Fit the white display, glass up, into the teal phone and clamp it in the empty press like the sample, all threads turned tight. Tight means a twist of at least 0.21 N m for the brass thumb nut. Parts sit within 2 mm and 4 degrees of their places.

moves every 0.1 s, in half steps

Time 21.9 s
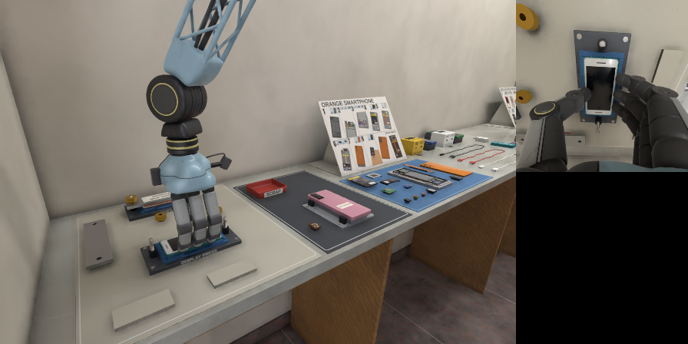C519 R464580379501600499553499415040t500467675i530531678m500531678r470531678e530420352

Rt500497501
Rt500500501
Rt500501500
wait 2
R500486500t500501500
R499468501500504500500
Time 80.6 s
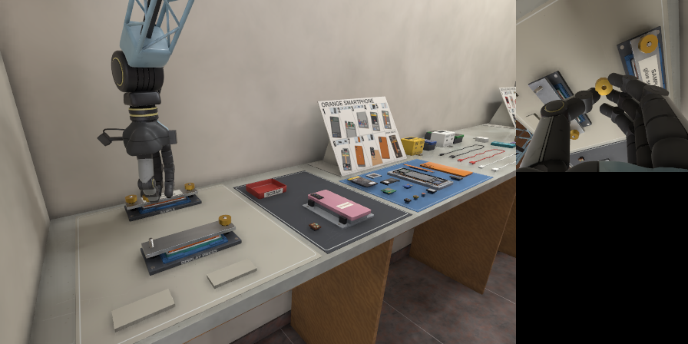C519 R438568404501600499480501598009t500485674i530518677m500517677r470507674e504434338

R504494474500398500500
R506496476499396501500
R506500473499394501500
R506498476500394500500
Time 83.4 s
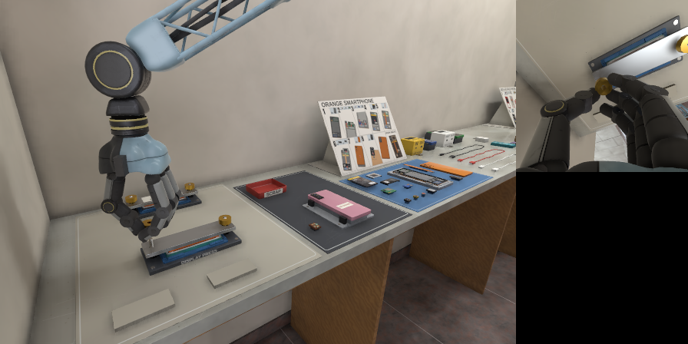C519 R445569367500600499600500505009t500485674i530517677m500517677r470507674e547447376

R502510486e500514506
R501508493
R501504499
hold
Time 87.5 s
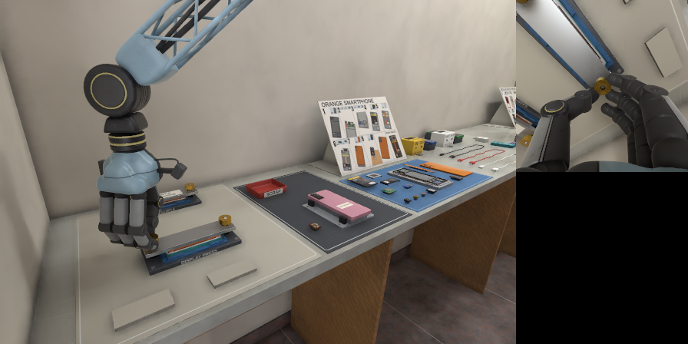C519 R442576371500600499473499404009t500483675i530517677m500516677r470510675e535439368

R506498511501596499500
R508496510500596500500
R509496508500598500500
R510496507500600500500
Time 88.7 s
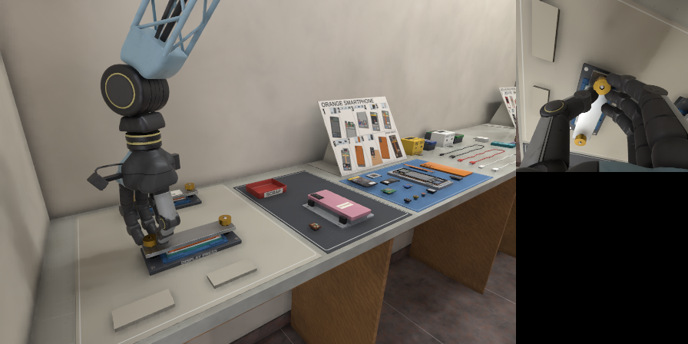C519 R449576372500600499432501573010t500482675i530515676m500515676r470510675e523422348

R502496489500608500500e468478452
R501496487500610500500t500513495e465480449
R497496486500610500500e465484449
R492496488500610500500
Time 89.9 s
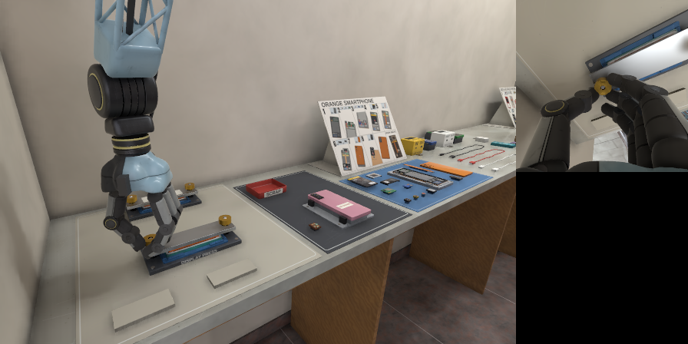C519 R446576365500600498600500495010t500483675i530517677m500516677r470510675e501418317

R486496509500608500500t500503499i500496499m500498499e465516449
R489496512501608499500t500499500i500499500m500500499e467518451
R493496510501592499500i500500499m500500499r500501500e466520448
R496498507501568499500t500499500i500500499m500500499r500502500e464524445
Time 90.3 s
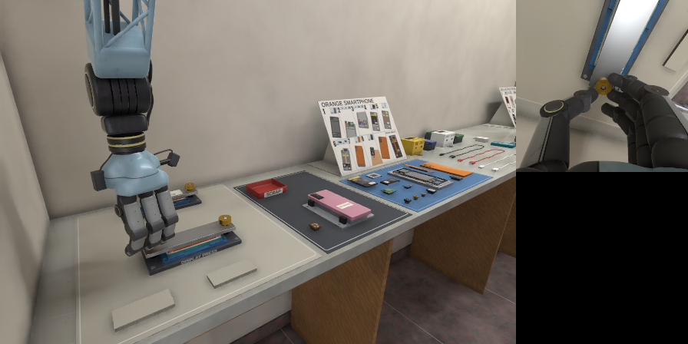C519 R444576367500600498573499432015t500481676i530518677m500519677r470510675e494422307

R499500504501540499500i500500499e473518456
Rt500498500i500502500m500501500r500503501
Rt500492499i500507500m500506500r500509501
Rt500489500i500510501m500509501r500511502
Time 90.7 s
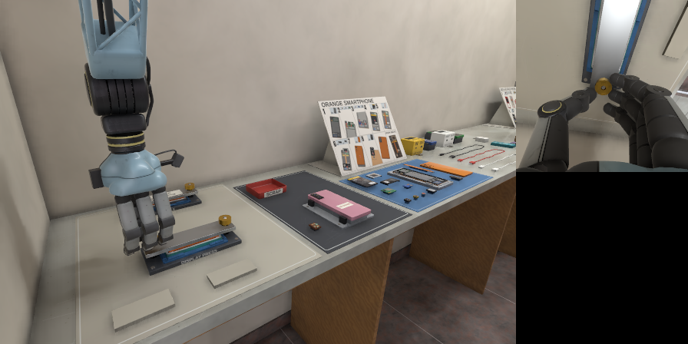C519 R443576367501600499565499424019t500478676i530521677m500521677r470514675e491424302

Rt500490500i500507501m500509501r500510502
Rt500496500i500502501m500504501r500507502
Rm500500501
Rt500501500i500498500m500497500
Ri500499500
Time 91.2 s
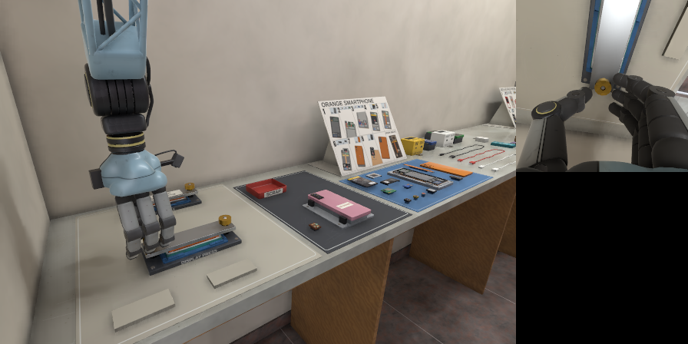C519 R444576367501600499565499424033t500471675i530526678m500527678r470525678e491424302

Rr500501500
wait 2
R504502498500484500500e497502492
R507502495500466500500e497500492
R508502494500436500500e509490508
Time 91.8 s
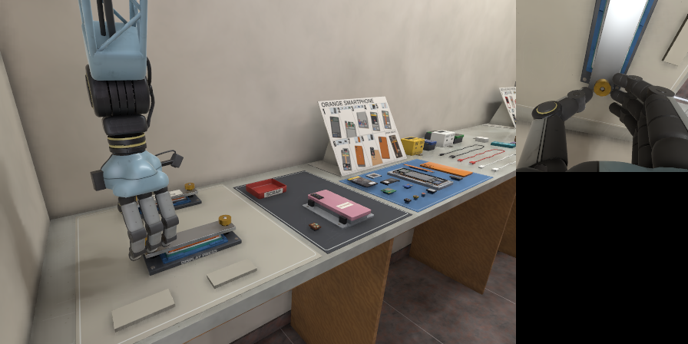C519 R444576367501600499570499429031t500471676i530526678m500526678r470526678e490425301

R510500495500412500500e523480529
R514500499499398501500e529478543
R513498501499396501500e533476547
R510498501500394500500e533480549
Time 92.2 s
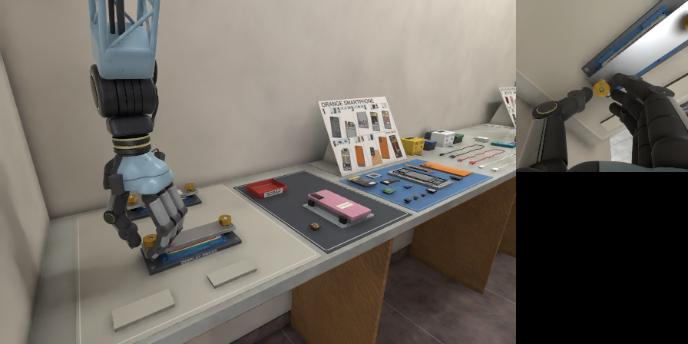C519 R446576366501600499599499483031t500471676i530526678m500526678r470526678e495421308

R510500504500394500500e535484551
R512498505499392501500
R510500507499392501500
R509500508500390500500
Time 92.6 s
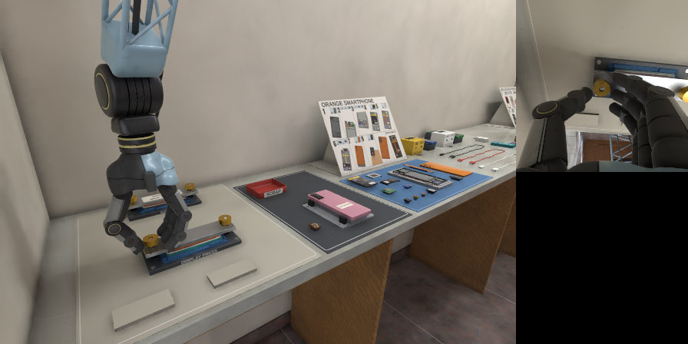C519 R448576367500600499577500564031t500471676i530526678m500526678r470526678e502418318

R506500511500390500500
R503498511500388500500
R502498513499388501500
R501500511499386501500
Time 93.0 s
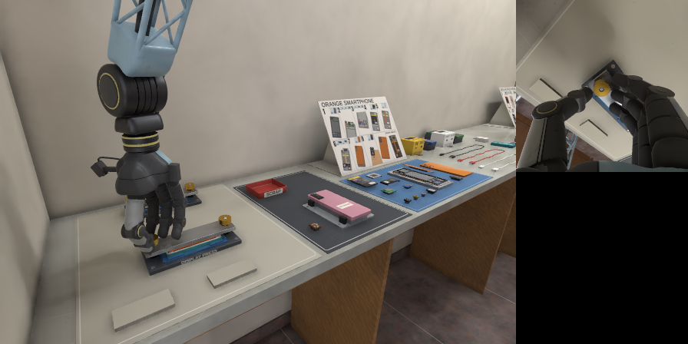C519 R449576369501600499508501600031t500471676i530526678m500526678r470526678e509417329

R499500513500388500500
R495500512500388500500
R492500509500390500500e535516556
R490502508499392501500
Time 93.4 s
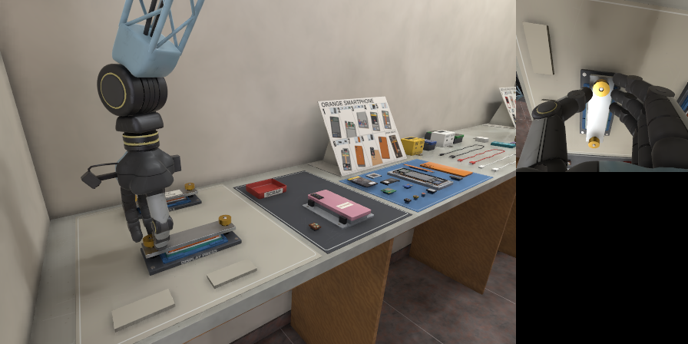C519 R448576371501600500434501575031t500471676i530526678m500526678r470526678e516420339

R492500506499392501500
R490500505500392500500
R489500501500394500500
R489500501500396500500
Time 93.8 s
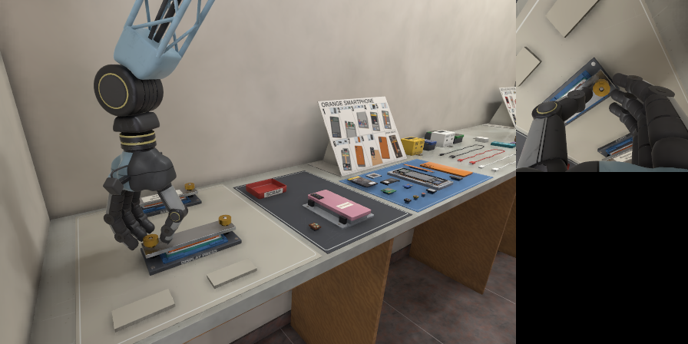C519 R446576372501600499402501518031t500471676i530526678m500526678r470526678e522424349

R491500498499396501500
R491500495499396501500
R493500493500398500500
R491500492500398500500e523526534
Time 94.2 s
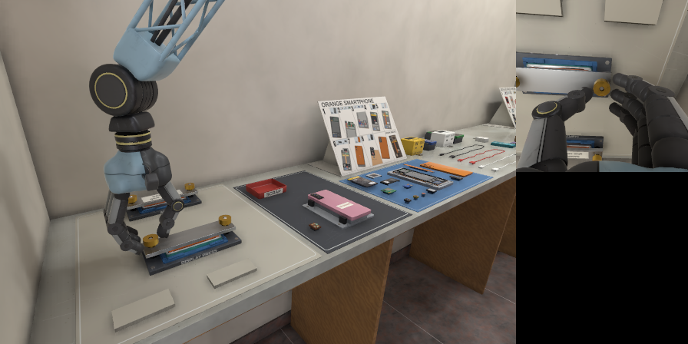C519 R444576372501600499421500439031t500471676i530526678m500526678r470526678e527429356

R494502489500400500500e524530536
R495500493499400501500
R498500490499400501500
R499498489500402503500
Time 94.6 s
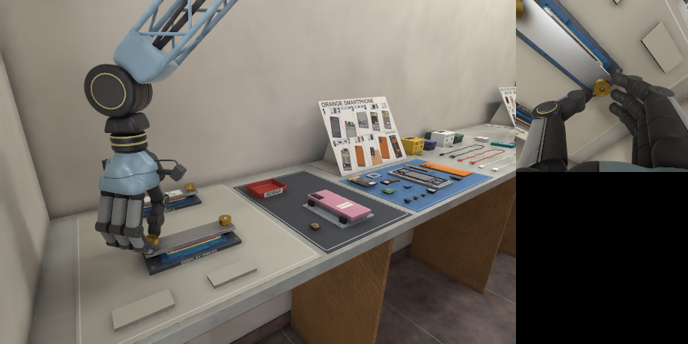C519 R443576370501600499480499402031t500471676i530526678m500526678r470526678e532434363

R502502489501404501500
R504500490500404500500
R505500491500402500500e524528527
R505500491500402500500e525530529
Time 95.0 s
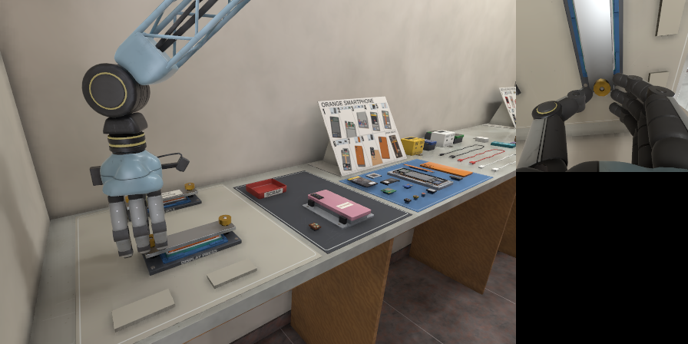C519 R443576368501600499547499412031t500471676i530526678m500526678r470526678e536439368

R507502493499404501500t500503500i500497500m500497500r500497500e531538534
R507500493499406501500t500507500i500493500m500493500r500494500e536546538
R510502495500410500500t500510500i500490500m500490500r500490500e534544534
R510500498500420500500t500502500i500499500m500499500r500499500e525530523
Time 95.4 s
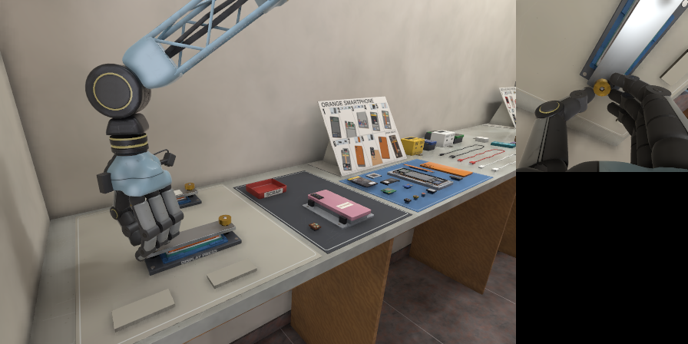C519 R445576367501600499592499460020t500476676i530520678m500520678r470520678e543447375

R506500497500434500500t500508497i500496499m500497499r500497499e518516513
R506500500500456500500t500517493i500493497m500493497r500494497
R503500500499478501500t500523490i500489496m500488496r500489496
R501500501500510500500m500489496
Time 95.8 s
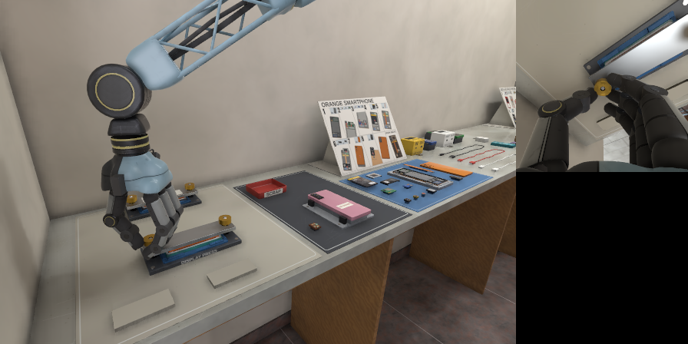C519 R445576366501600499600499494013t500482674i530516677m500518677r470514675e545450377

R500500503500542500500t500519492i500490497m500487496r500493499
R496500504500570500500i500489497
R495500506500586500500t500519492r500498500e467454468
R495500506501596499500i500489496e449432446
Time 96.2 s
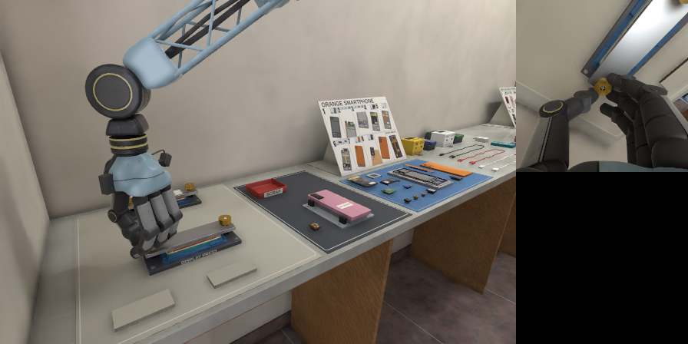C519 R444576366500600499589499455011t500482674i530516677m500517677r470507674e541445373

R495498509501600499500e454438447
R496498510500600500500e466458461
R498500511500602500500e476470470
R501500511500604500500
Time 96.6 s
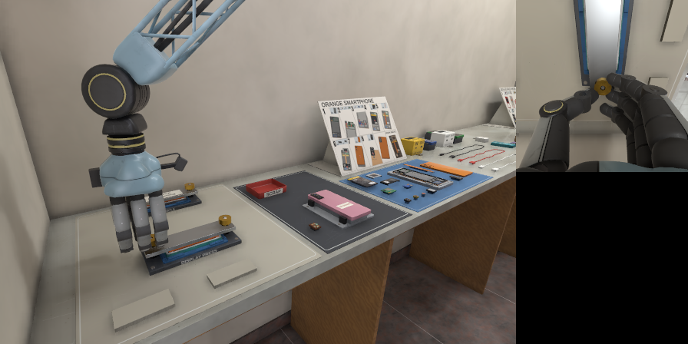C519 R442576368500600499541499409010t500483674i530516677m500516677r470507674e533436365

R503500511499604499500
R505500510499604499500t500518492
R506500508501604499500
R507500507501606499500
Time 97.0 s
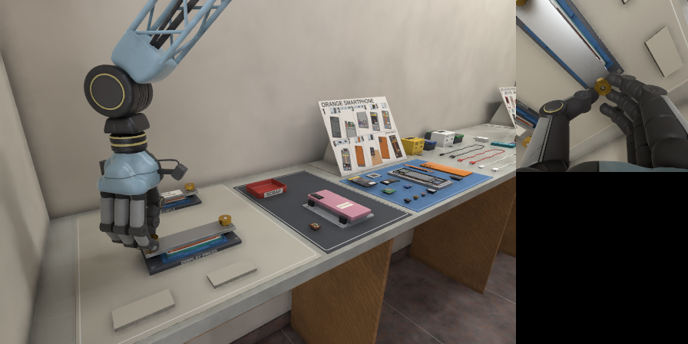C519 R442576371500600499471499404010t500483674i530516677m500516677r470507674e528431359

R507500507500608500500
R509500505499608499500t500517493
R510498504499608499500
R510500501501608499500e476478464
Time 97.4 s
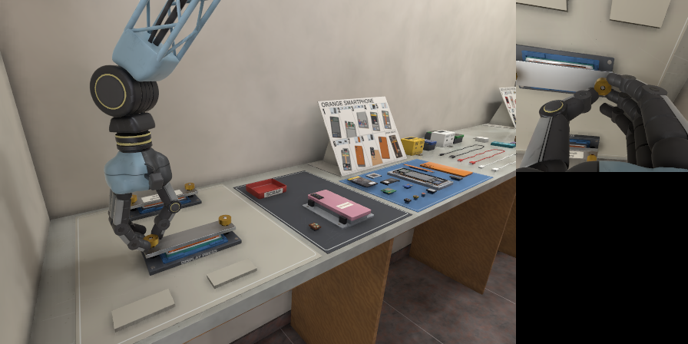C519 R444576373500600498414500449011t500483674i530516677m500516677r470507674e523426352

R511498499501610499500e474476460
R510498498500612500500e473476456
R510500495500614500500t500516493m500490496r500501500e470478453
R507498493500614500500t500515493i500490496
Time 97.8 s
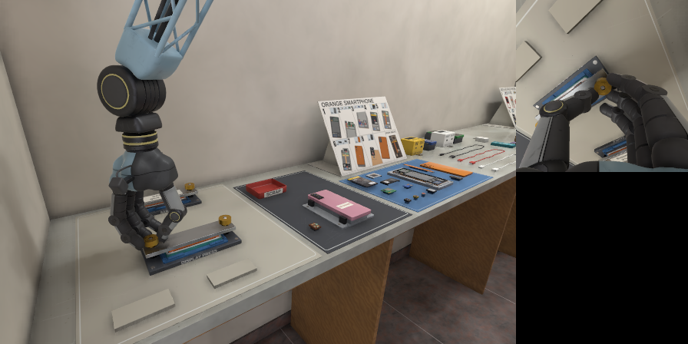C519 R447577373500600499401501513010t500483674i530516677m500516677r470507674e519422344

R505498491500612500500t500515494
R504498490500612500500
R502498489501614499500
R499500489501616499500
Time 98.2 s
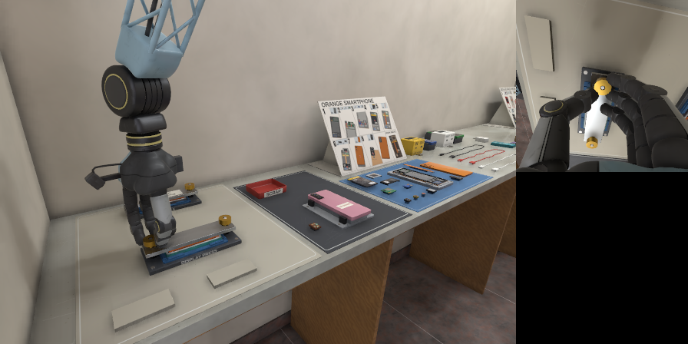C519 R449577371501600499447502584011t500482675i530516677m500516677r470508674e512419334

R497498489500616500500
R495498490501618501500
R492500490501618501500
R490498491501618499500
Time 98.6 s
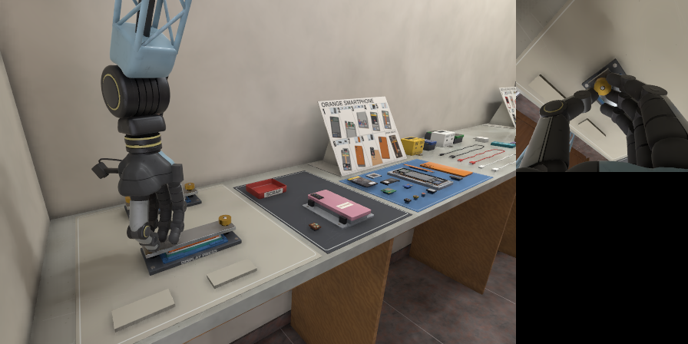C519 R450577368500600499524501597011t500482675i530516677m500516677r470508674e505417323

R488498492500616500500
R488498495500614500500e466510448
R487498496503612500500e468512449
R487500499501612499500e465516446
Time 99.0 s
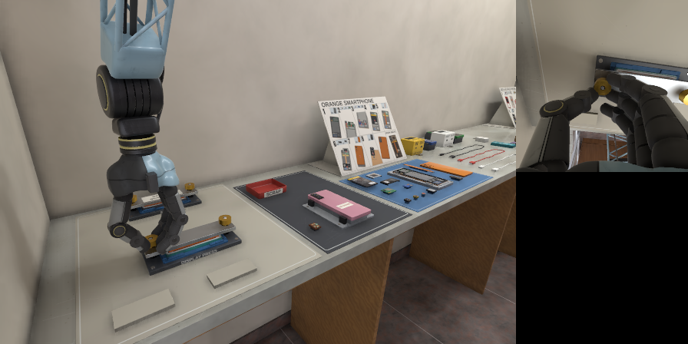C519 R448577366501600498586500551011t500482675i530516677m500516677r470508674e498419312

R487498502501612499500
R489498503500610500500
R489498506501608501500t500508497i500494498m500495498
R490498508503606500500t500501500i500500501m500500501
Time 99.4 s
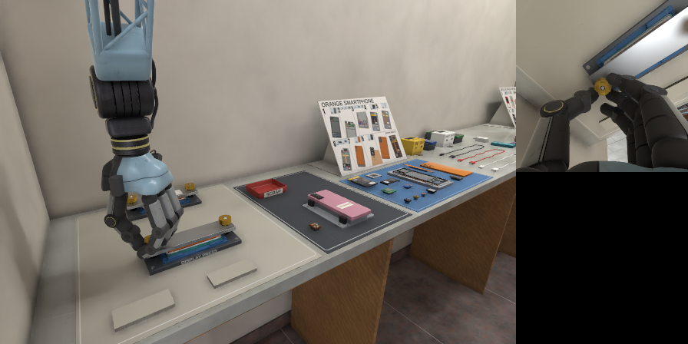C519 R446577366501600498599499488011t500482675i530516677m500516677r470508674e491423302

R492498509501602499500t500499500i500501500m500501500r500501500
R495500509500584500500
R499500507500562500500t500500499i500501499m500501499r500502500
R500500506500536500500t500500499i500502499m500502499r500502500
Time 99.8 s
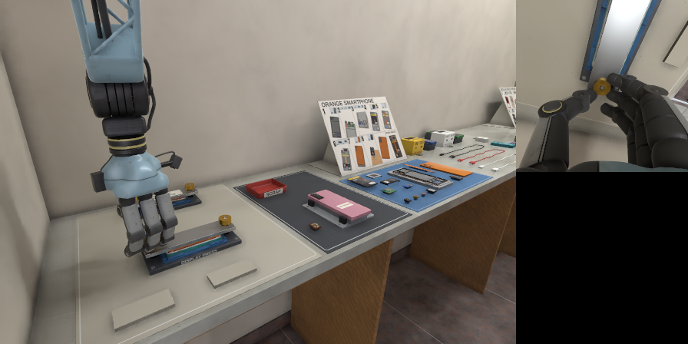C519 R444577367500600499570499429015t500479675i530517677m500518677r470509674e487428295

Rt500496500i500505500m500505500r500506501
Rt500493500i500507501m500507501r500512502
Rt500492500i500506501m500506501r500513503
R500496503501502501500t500493501i500504501r500510503
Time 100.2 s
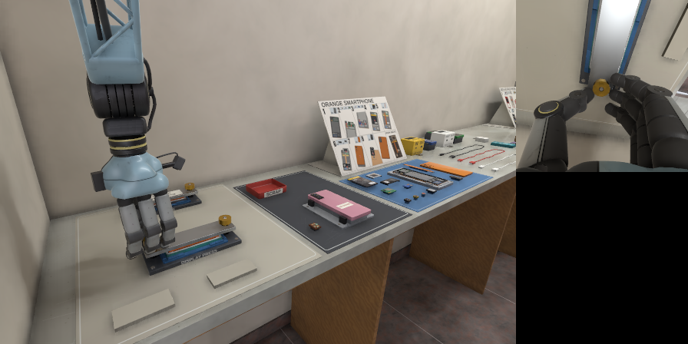C519 R444577367501600498565498424027t500473675i530523677m500524678r470519676e486429295

R499498501501500501500t500497501r500506502
R500498500500486500500t500500501
R503500497500466500500i500501500r500502500
R506498497500438500500m500501500
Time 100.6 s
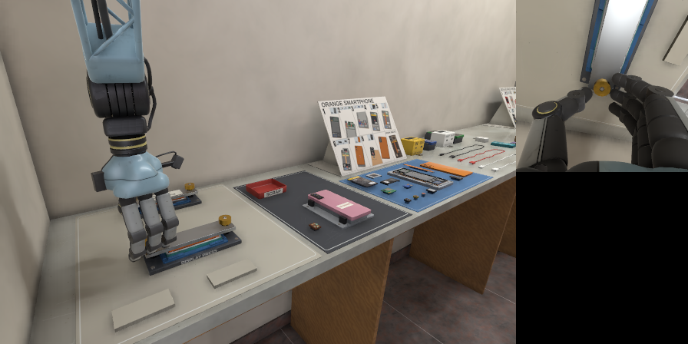C519 R444577367500600499570499429031t500470676i530525678m500525678r470525678e487427296

R510500495500414500500r500501500
R510498498500402500500
R511498499500398500500
R513498501500396500500
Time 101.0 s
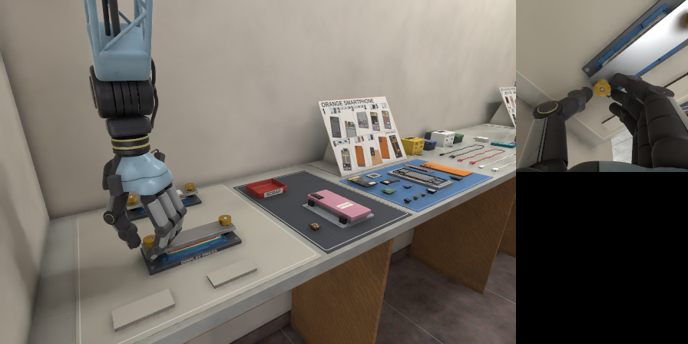C519 R446577366501600499600499491032t500471676i530526678m500526678r470526678e492423303

R511500502500394500500
R510500504499392501500
R509500508499392501500
R509498511500392500500
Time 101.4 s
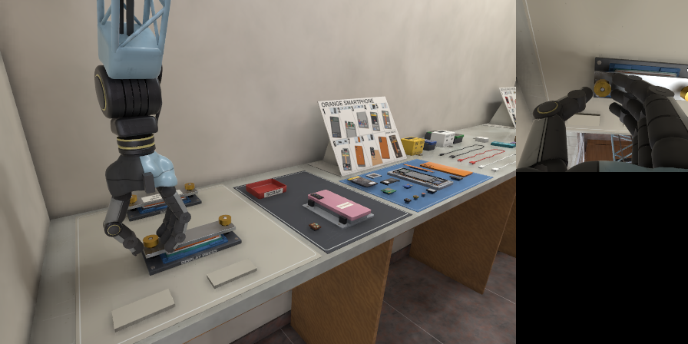C519 R448577367501600499578500562032t500471676i530526678m500526678r470526678e499419313

R508500510500390500500
R505500510500388500500e541494562
R502500513499386501500e541498565
R501498514499386501500e538502559
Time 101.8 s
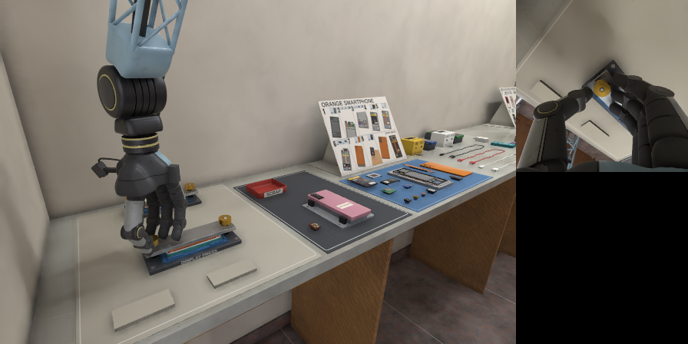C519 R449577369501600499510500599032t500471676i530526678m500526678r470526678e506418325

R498500511499386501500e535504556
R495500509500388500500e534508555
R493500510500388500500e532512554
R492500509500388500500
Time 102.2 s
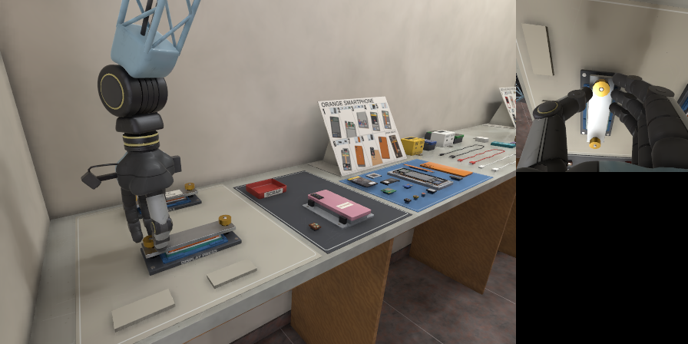C519 R448576371501600499435501576032t500471676i530526678m500526678r470526678e513419336

R492500506499390501500
R489500503499392501500
R489500503500392500500
R489500501500392500500
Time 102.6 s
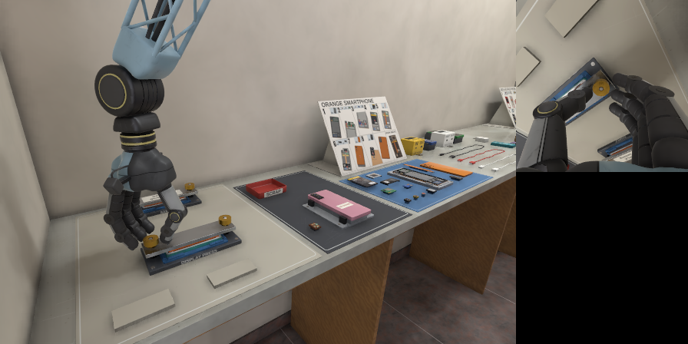C519 R446576373501600499400501508032t500471676i530526678m500526678r470526678e519423345

R490500496500394500500
R491500495499394501500
R491500492499396501500
R493502493500396500500
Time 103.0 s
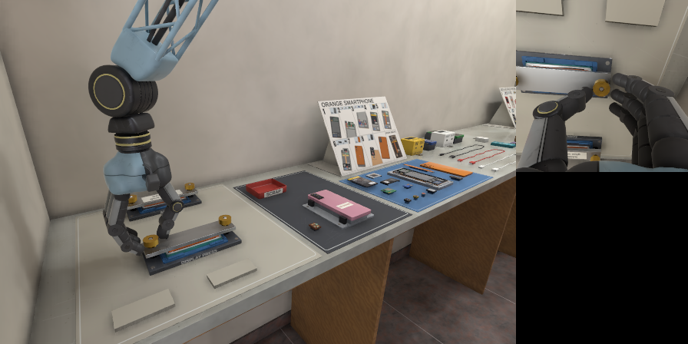C519 R444576372501600499417500445032t500471676i530526678m500526678r470526678e524427353

R494500492501396501500
R497500489499398501500e527524536
R498500490499400501500e529526537
R500500492500400500500e526528534
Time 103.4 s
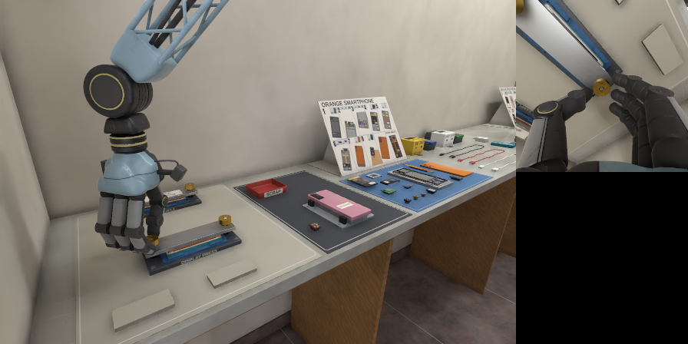C519 R443576370501600499483499401032t500471676i530526678m500526678r470526678e529432360

R501502487500400500500
R502500489500400500500
R505500491499402501500
R508500491499404501500t500502499i500499500m500499500r500499500e530524530
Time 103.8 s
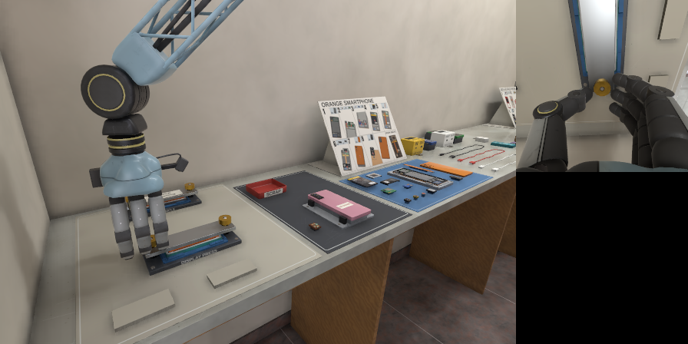C519 R443576368501600499552499414032t500471676i530526678m500526678r470526678e534437365

R510500492499406501500t500506499i500496500m500496500r500496500e539540541
R508500494500406500500t500509500i500492500m500492500r500492500e540546542
R508500497501412501500t500504500i500498500m500494500r500498500e534538534
R508500497501424501500t500507498i500497499m500497499r500497499e522522520
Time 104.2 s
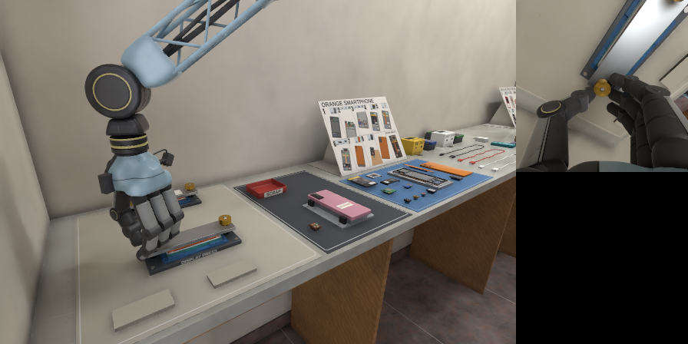C519 R445576367501600499593499464020t500477676i530520678m500520678r470521678e541444373

R507502498499440501500t500515494i500493498m500494498r500493498
R506500500500462500500t500523490i500488496m500489496r500488496
R504500501500486500500
R500500503500520500500t500520492i500490497m500487496r500492498
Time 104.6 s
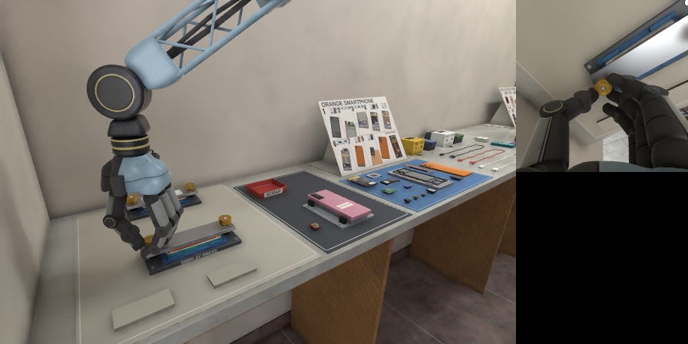C519 R445576366500600499600500494011t500483674i530517677m500518677r470511675e543446374

R499500504499552499500i500489496
R496500504499576499500i500488496e466454463
R495500506501590499500e448432441
R495498509501598499500e451440444
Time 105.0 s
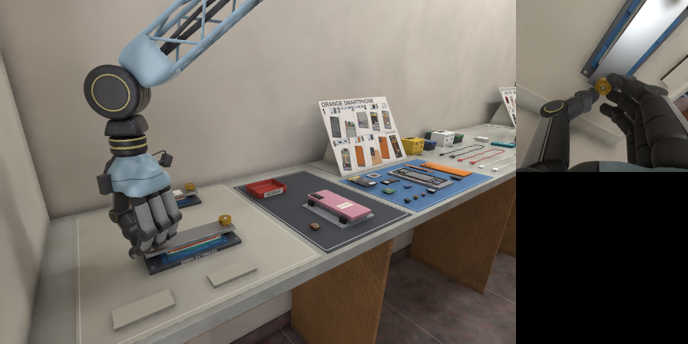C519 R444576366500600499587499451010t500483674i530517677m500517677r470507674e537439368

R496498510500600500500
R498498511500600500500
R501498511501602499500t500517492i500489496m500490496r500501500
R502500510500604497500
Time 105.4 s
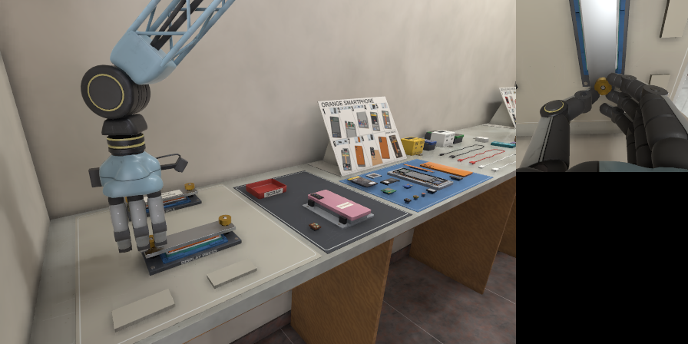C519 R442576368500600499544499410010t500483674i530517677m500517677r470507674e530433361

R503498511499606499500t500516493i500490496
R505498510500608500500
R506498508501608499500
R507498507501608499500
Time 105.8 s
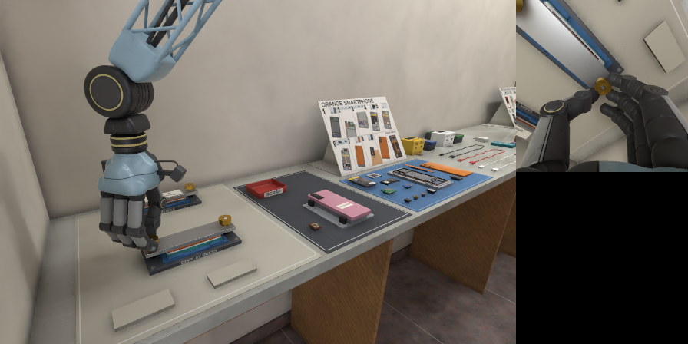C519 R443577371500600499465499406010t500483674i530517677m500517677r470508674e525428354

R509498505499608499500e477480468
R510498504500610500500e479480467
R510498501500612500500e476480461
R508498500500614500500
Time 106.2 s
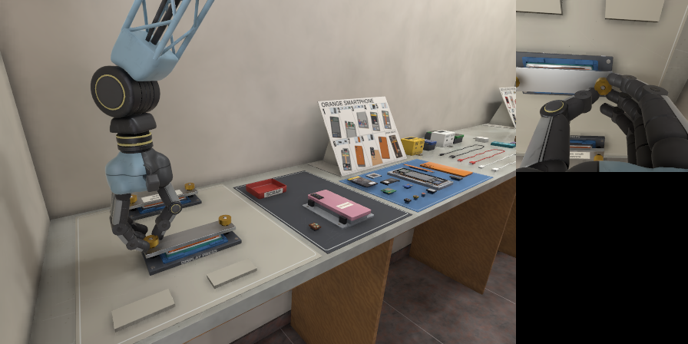C519 R445577373500600499410500456010t500483674i530517677m500517677r470508674e520424348

R510498498499614499500
R508498497500614500500
R507498493500612500500
R505498491500612500500
